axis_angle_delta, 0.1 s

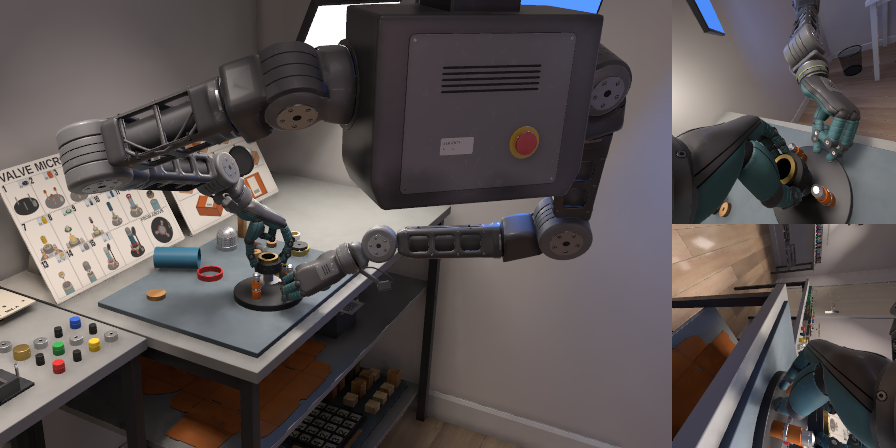R 357 165 37, 67 40 -62, -50 87 2, 4, tips 14 33 124, 15 61 125, 6 44 74, -10 40 66. L 415 201 99, 0 0 -100, -16 99 0, 49, tips 16 -14 124, 24 -78 125, 6 -79 125, -10 -42 56. Base. Camera -975 498 738, 89 -28 -37, -29 -96 3

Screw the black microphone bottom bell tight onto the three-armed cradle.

right position: -0.2 -0.2 -1.4; rotation: -0.77 0.63 0.09 1.5; gripper: 1.0; thumb: 0.6 -0.3 0.1; index: 0.0 0.7 0.2; middle: 0.0 0.0 -0.1; ring: 0.0 0.0 0.0
left position: 0.1 0.1 -0.1; rotation: 0.02 0.00 -1.00 24.9; gripper: 3.5; thumb: -0.1 -1.8 -0.3; index: -0.1 0.9 -0.1; middle: 0.0 0.9 -0.2; ring: 0.0 0.0 0.1
